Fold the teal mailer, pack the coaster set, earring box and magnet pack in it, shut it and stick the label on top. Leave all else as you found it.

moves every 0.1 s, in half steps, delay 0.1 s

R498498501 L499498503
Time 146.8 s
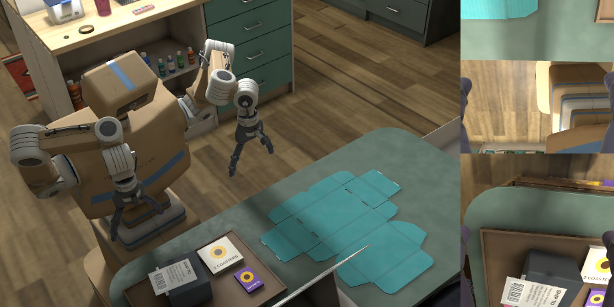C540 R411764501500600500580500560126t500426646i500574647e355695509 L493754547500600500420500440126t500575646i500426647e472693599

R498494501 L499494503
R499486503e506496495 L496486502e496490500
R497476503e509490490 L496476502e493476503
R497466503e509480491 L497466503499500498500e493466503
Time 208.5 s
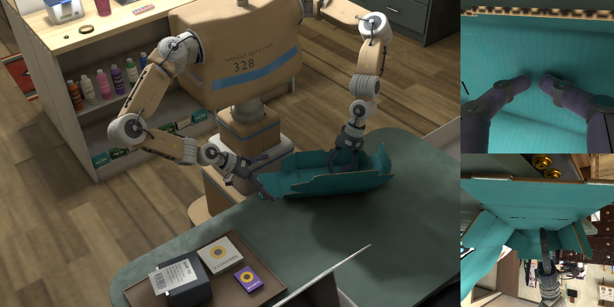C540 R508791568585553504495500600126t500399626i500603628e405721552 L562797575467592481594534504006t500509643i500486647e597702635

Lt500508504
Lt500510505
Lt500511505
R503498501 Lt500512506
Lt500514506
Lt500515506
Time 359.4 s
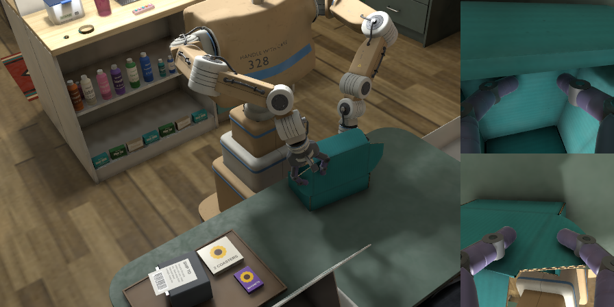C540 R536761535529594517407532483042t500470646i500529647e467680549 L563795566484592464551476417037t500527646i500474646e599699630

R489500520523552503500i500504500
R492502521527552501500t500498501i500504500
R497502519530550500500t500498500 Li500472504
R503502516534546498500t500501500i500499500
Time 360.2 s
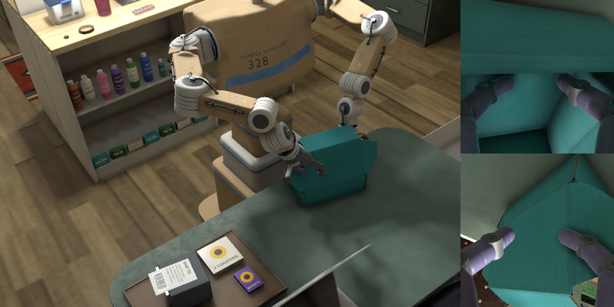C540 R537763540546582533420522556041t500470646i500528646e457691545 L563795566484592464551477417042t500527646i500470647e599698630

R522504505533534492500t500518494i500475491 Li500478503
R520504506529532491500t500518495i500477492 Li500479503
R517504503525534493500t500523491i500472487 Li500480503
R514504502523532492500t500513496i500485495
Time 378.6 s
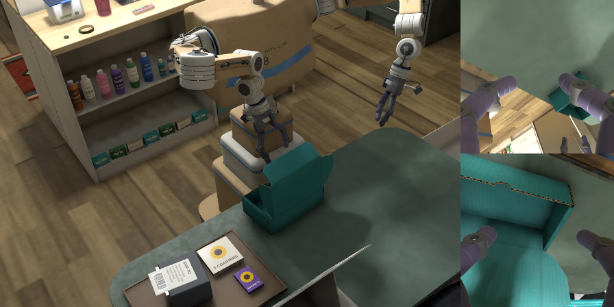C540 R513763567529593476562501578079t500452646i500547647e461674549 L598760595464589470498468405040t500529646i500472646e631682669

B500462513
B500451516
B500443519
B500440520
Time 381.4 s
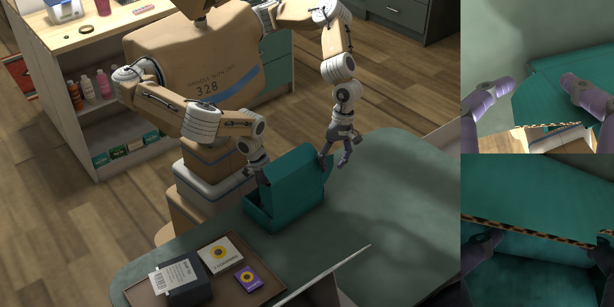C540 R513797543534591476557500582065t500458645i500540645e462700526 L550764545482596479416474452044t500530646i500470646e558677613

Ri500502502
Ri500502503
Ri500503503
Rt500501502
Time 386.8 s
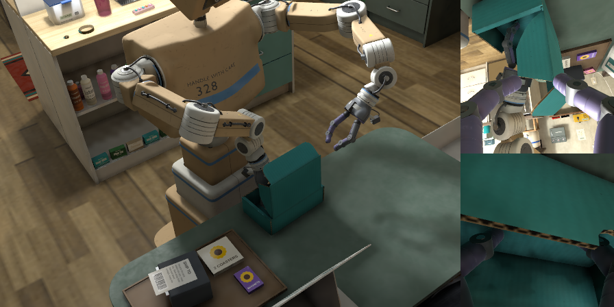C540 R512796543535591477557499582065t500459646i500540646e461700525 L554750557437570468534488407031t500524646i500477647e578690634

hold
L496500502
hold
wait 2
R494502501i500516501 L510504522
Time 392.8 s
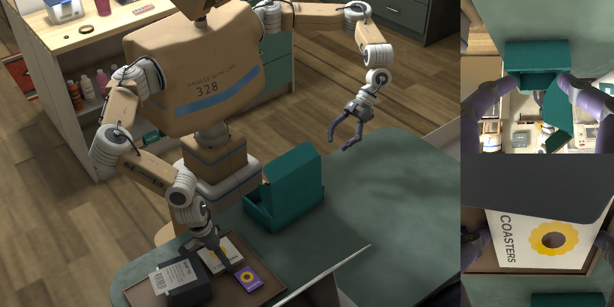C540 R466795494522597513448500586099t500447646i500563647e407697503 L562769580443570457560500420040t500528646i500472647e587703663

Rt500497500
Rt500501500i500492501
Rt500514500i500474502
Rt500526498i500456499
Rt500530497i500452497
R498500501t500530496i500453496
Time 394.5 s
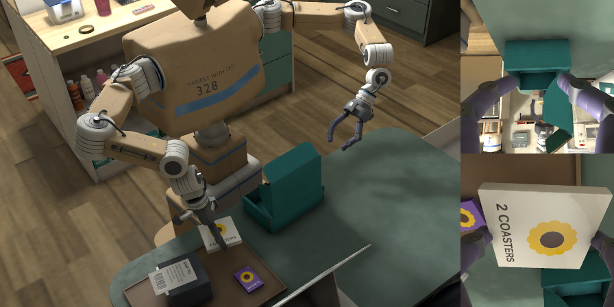C540 R467774502525597505479501598093t500449646i500559647e398686505 L562769580443570457560500420040t500528646i500472647e587703663

R506484558502562499500i500456497
R505496561500566500500
R505500561501564502500e556486497
R508500562503564501500e575478502
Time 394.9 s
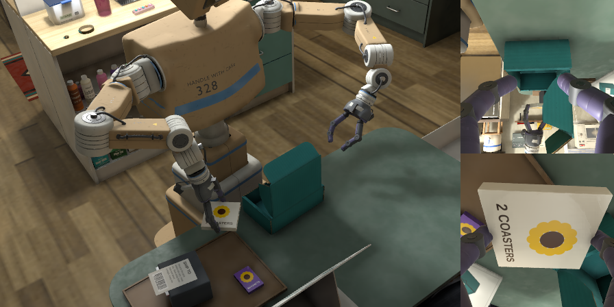C540 R468771514525596493526501597093t500449646i500559647e404684505 L562769580443570457560500420040t500528646i500472647e587703663

R508500562503564501500
R515500563500560500500
R527502565500554500500
R543502566502542499500e628470546
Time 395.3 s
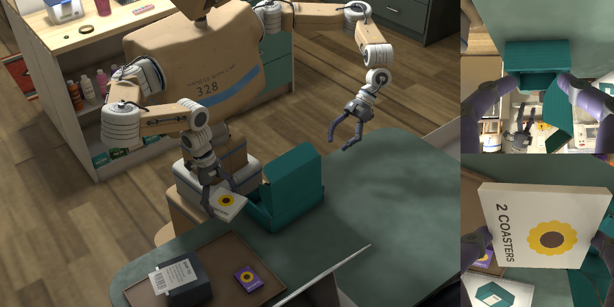C540 R471772527520596483565500576093t500449646i500559647e427680508 L562769580443570457560500420040t500528646i500472647e587703663

R559502568502530499500e626470562
R576502571500520500500
R592502575
R600504567502502499500
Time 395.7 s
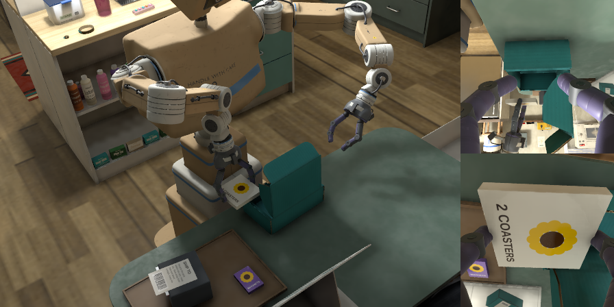C540 R483773540516597479579500562093t500449646i500559647e447676518 L562769580443570457560500420040t500528646i500472647e587703663

R596508549
R590512519
R580518488
R566530471
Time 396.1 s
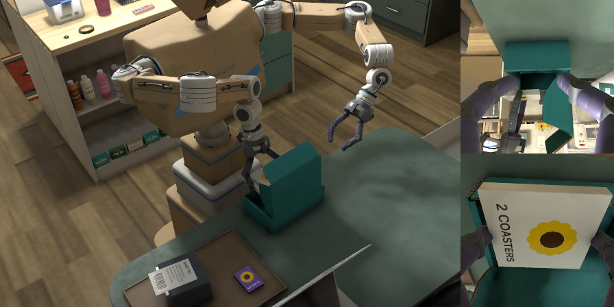C540 R506776550515597480580500561093t500449646i500559647e464682532 L562769580443570457560500420040t500528646i500472647e587703663

R545546469499500498500
R527558477
R512566484
R501562488
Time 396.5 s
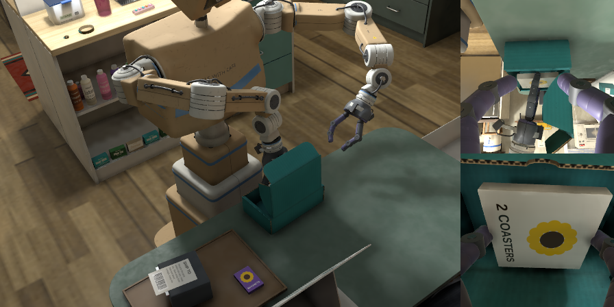C540 R516787545515597480580501560093t500449646i500559647e468692534 L562769580443570457560500420040t500528646i500472647e587703663

R497546493
R497528497t500514500i500478501
R497512499499500498500t500501500i500500501
Rt500498500i500502500
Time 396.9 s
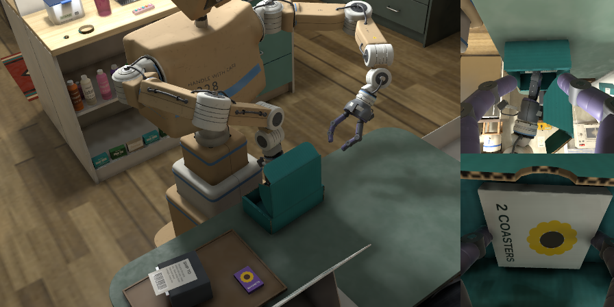C540 R516796544515597480580500560094t500448647i500559647e468697534 L562769580443570457560500420040t500528646i500472647e587703663

Rt500496500i500504500
Rt500487500i500508500
Rt500487499i500509499
Rt500491499
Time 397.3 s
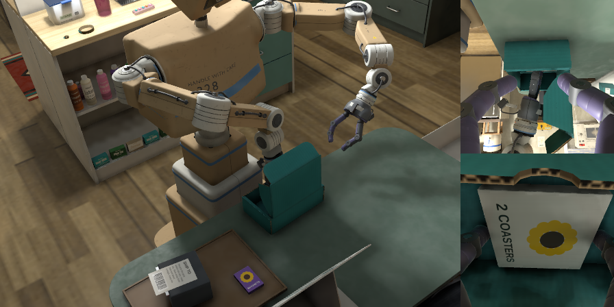C540 R516796544516597479580500560105t500443647i500565647e468698534 L562769580443570457560500420040t500528646i500472647e587703663

Rt500498500i500499500
Ri500495500
hold
hold
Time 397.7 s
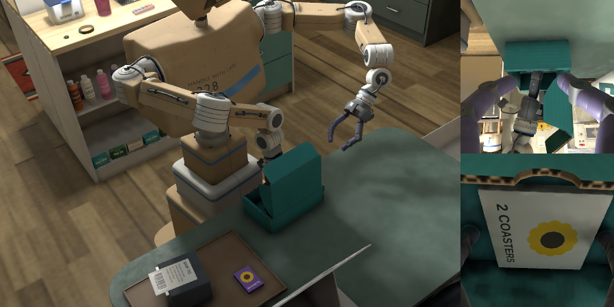C540 R516796544516597479580500560115t500434646i500566647e468698534 L562769580443570457560500420040t500528646i500472647e587703663

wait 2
R495496498
hold
R496498500
hold
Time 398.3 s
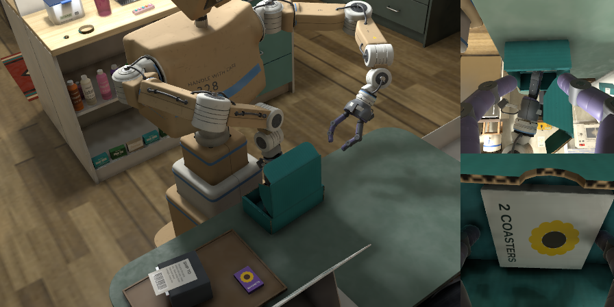C540 R516796543516597479580500560113t500435646i500565647e468697534 L562769580443570457560500420040t500528646i500472647e587703663

hold
R490450511
R477406521e490432491 Le501500493
R455394527e478420486
R434412523
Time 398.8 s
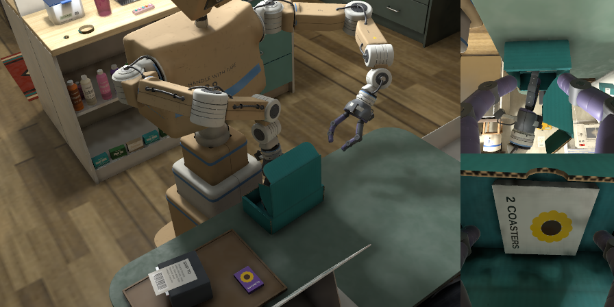C540 R512784546516596479580499561113t500435646i500565647e465686531 L562769580442569457560500420040t500528646i500472647e587703663

R410436500500498500500t500503501i500493502e454434470
R388458475500494500500t500503500i500496500e434440455
R379476449498490501500e412462436
R388486430499490503500t500502499i500499499e392486425
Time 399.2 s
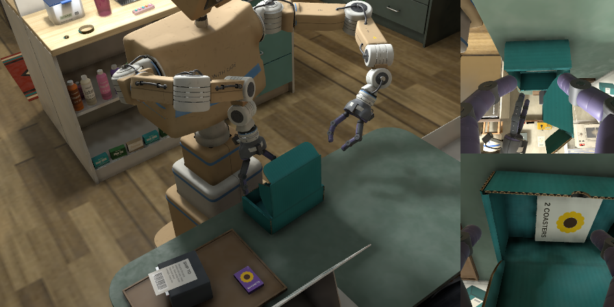C540 R493772544518596479578499563106t500437647i500560648e451674522 L562769580442569457560500420040t500528646i500472647e587703663

R404492412499490503500t500502499i500499499e375502426
R419496398500492500500t500503500i500497500e360510436
R435498384500494500500t500501500
R444498374498494501500t500508501i500487501
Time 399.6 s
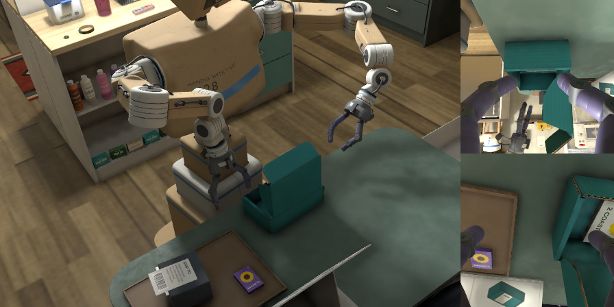C540 R474771524520596480573499568102t500440646i500559647e421676508 L562769580443569457560500420040t500528646i500472647e587703663

R451500371497494499500t500502500i500496500
R453500370497494499500t500510501i500485501
R454500372497492499500t500499500i500499500
R454500372t500505500i500491500
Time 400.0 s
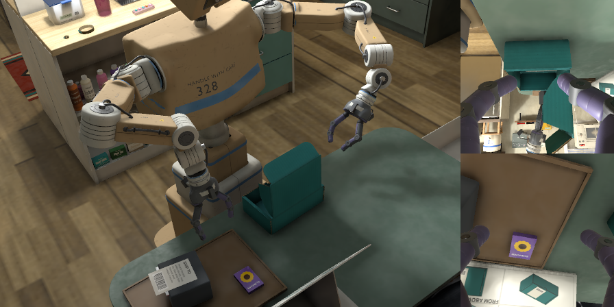C540 R464771496521596481570499572084t500447647i500548648e398682506 L562769580443570457560500420040t500528646i500472647e587703663

R453500370497494499500t500498499i500507499
R453498370496494500500t500501499i500505499
R456498373496494500500
R457498375496494500500t500502500i500501500
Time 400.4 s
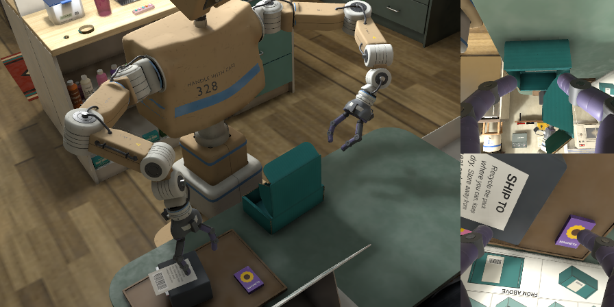C540 R453772468522596482567499575087t500447646i500551647e393686506 L562769580443570457560500420040t500528646i500472647e587703663

R460498380496494500500t500501500e547524488
R463498387496494500500
R472524412497496499500
R486562443496496500500
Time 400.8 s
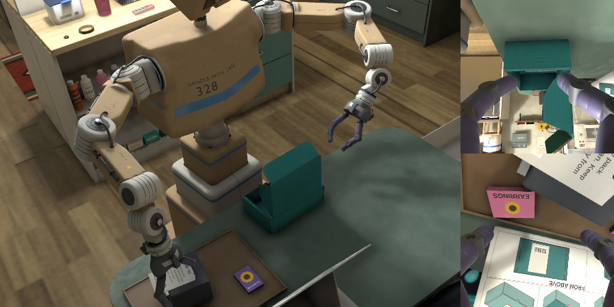C540 R444773442524595482563499577086t500449646i500551647e406692504 L562769580443570457560500420040t500528646i500472647e587703663

R494564472
R501530493
hold
hold
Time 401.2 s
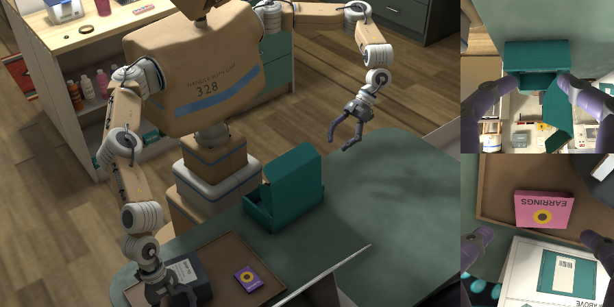C540 R442783436524595481562500578085t500449646i500551647e412700503 L562769580443570457560500420040t500528646i500472647e587703663

hold
hold
R502496505
R503496507
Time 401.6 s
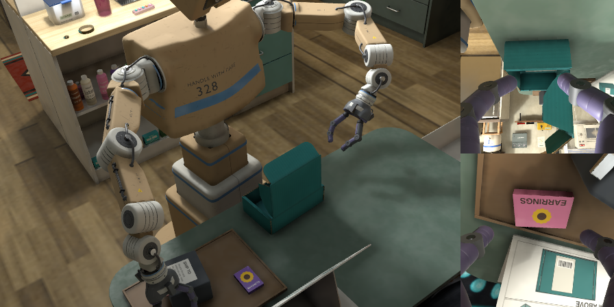C540 R443783436524595481562500578085t500449646i500551647e412700503 L562769580443570457560500420040t500528646i500472647e587703663

R503496507
hold
hold
R502528504
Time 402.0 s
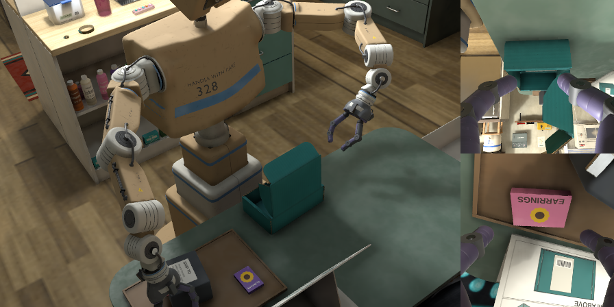C540 R444783437524595481562500578085t500449646i500551647e412699503 L562769580443570457560500420040t500528646i500472647e587703663

R505556502500502500500
R505554502
R501536502
R497518503
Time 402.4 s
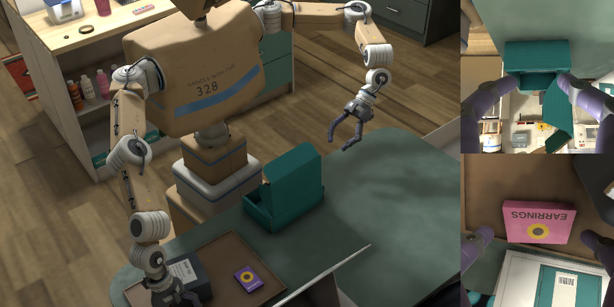C540 R445794436524595481563500578085t500449646i500551647e418709505 L562769580443570457560500420040t500528646i500472647e587703663

R500506504
R500502504
hold
Ri500500499
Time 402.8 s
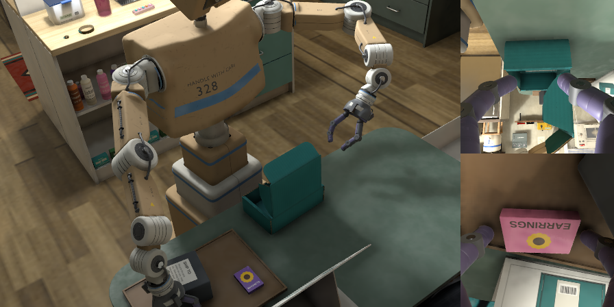C540 R445795436524595481563499578085t500449646i500551647e419711505 L562769580443570457560500420040t500528646i500472647e587703663

Rt500505500i500495500
Rt500511500i500488500
Rt500512500i500487500
Ri500487500
Rt500506500i500494500
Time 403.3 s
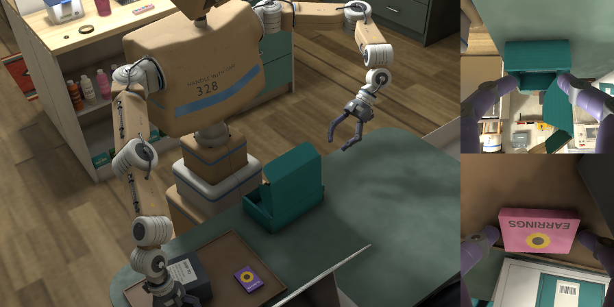C540 R445795436524595481563500578072t500457646i500545646e419711505 L562769580443570457560500420040t500528646i500472647e587703663

Rt500505500i500495501
Rt500493500
hold
Rt500511499i500484499
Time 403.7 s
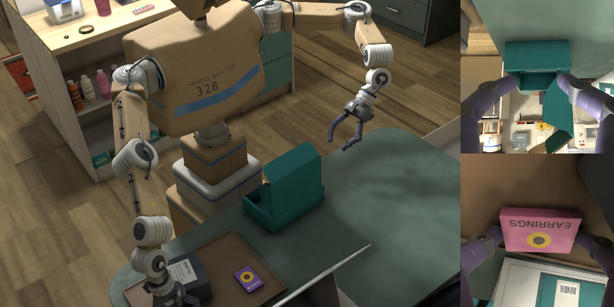C540 R445795436524595481563499578071t500456646i500544646e419711505 L562769580443570457560500420040t500528646i500472647e587703663

Rt500527496i500468494
Rt500535492i500456487
Rt500527493i500457487
Rt500525493i500460489
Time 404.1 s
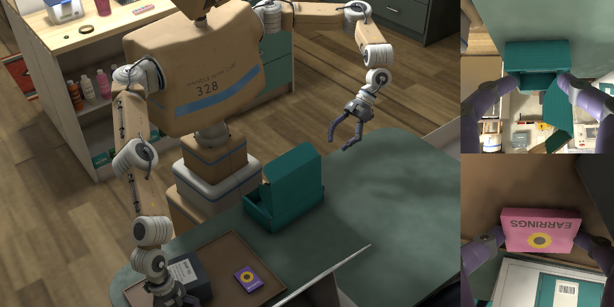C540 R445795436524595481563499578062t500463646i500542646e419711505 L562769580443570457560500420040t500528646i500472647e587703663

Rt500521495i500464492
Rt500518496i500468493
Rt500516497i500470495
Rt500515497i500472495
R495494504t500514497i500474495
R495464504i500474496
R498426505
R499398513t500516497i500472495
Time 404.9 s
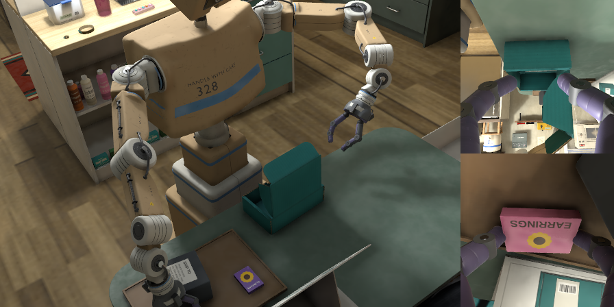C540 R445791436524595481563500578063t500462646i500542646e415704504 L562769580443570457560500420040t500528646i500472647e587703663

R504394529502502499500t500517497
R515420563502504499500
R525454596503506501500
R532476615500508500500
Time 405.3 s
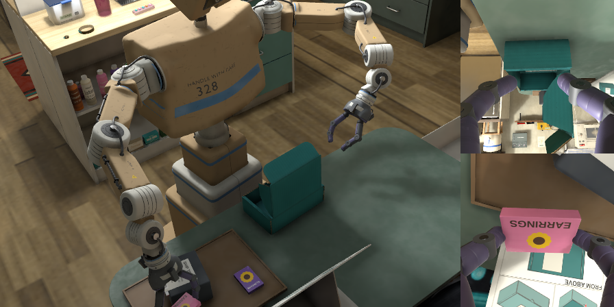C540 R447773444524595480565500576063t500462646i500542646e399691504 L562769580443570457560500420040t500528646i500472647e587703663

R536490631502508499500i500474495
R540498638502508499500
R540500633503510501500
R538500634503510501500e518492496
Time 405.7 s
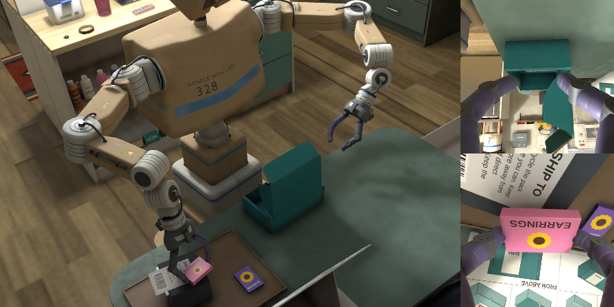C540 R454771468523595478569501573063t500462646i500542646e391691506 L562769580443570457560500420040t500528646i500472647e587703663

R538502634504508498500e539488494
R538502639504508498500e562482492
R540500638503510501500e590480491
R539500636503510501500e618462500
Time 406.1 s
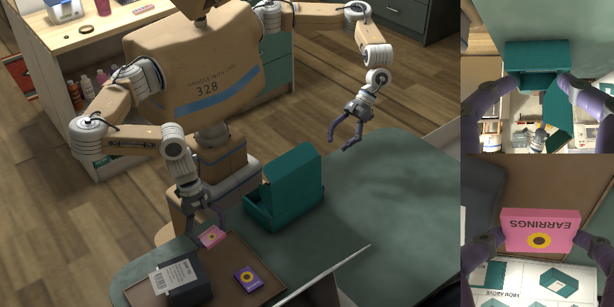C540 R463772499521595476575500567063t500462646i500542646e403687504 L562769580443570457560500420040t500528646i500472647e587703663

R541502637503508501500e645444516
R545502626503508501500e659448538
R556500622503506501500e661462557
R570502607503504501500e649472578
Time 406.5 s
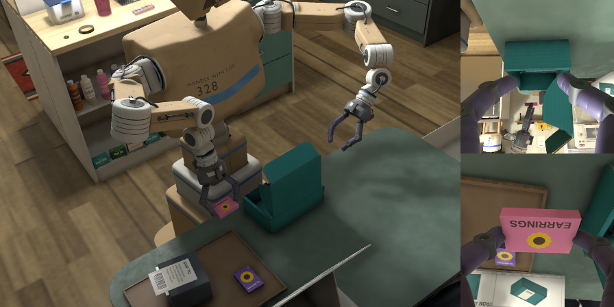C540 R473772527520595475579500562063t500462646i500542646e437677512 L562769580443570457560500420040t500528646i500472647e587703663

R584504594e628486585
R594506583502502499500e603504579
R600506567
R600510538
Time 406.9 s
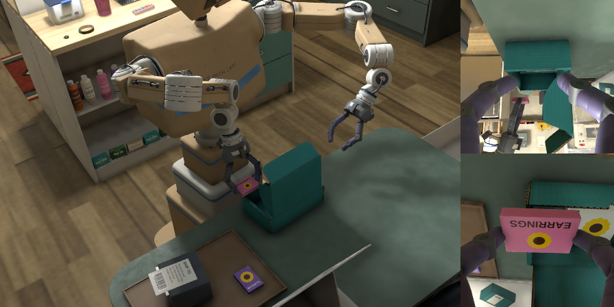C540 R493774547518595475580500560063t500462646i500542646e461676530 L562769580443570457560500420040t500528646i500472647e587703663

R590514506
R574526480
R560540469
R538554472
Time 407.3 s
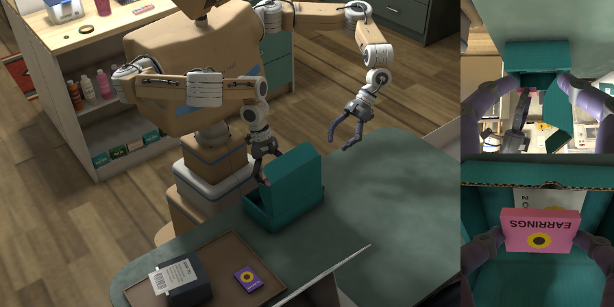C540 R512779548518595476580500560063t500462646i500542646e467683535 L562769580443570457560500420040t500528646i500472647e587703663

R517564479
R503556488
R497540493t500512498i500480497
R497522497t500504500i500493500
